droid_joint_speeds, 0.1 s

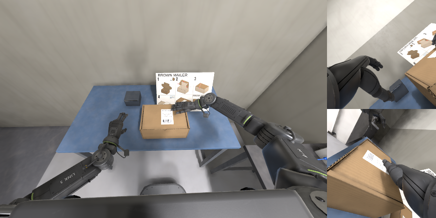R joints 49 42 -65 75 108 -49 -67, 547 -146 130, 5 20 -98, 25 95 21, 20, tips 46 87 62, 22 121 81, 0 120 95, -15 120 83, -34 104 70. L joints -10 53 -36 128 -61 -43 97, 446 190 211, 76 -12 -64, -64 9 -77, 70, tips 12 2 105, 20 -80 105, 5 -81 105, -8 -34 55, -18 -33 50. Torso joints 849. Base. Head -2 51. Camera 130 -2 713, 62 -2 -78, -4 -100 0

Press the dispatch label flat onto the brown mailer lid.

[-0.09, 0.57, 0.08, 0.58, 0.02, 0.16, 0.34, 0.71, 0.000, 0.000, 0.000, 0.000, 0.000, 0.000, 0.030, 0.050, -0.050, 0.000, 0.000, 0.000, 0.000, 0.000, 0.000, 0.01, -0.01, 0.00, -0.01, 0.00, 0.00, 0.00, 0.13, 0.000, 0.000, 0.000, 0.000, 0.000, 0.000, 0.000, 0.000, 0.000, 0.000, 0.000, 0.000, 0.000, 0.000, 0.000, 0.001, 0.000, 0.000, 0.00, 0.00, 0.00]
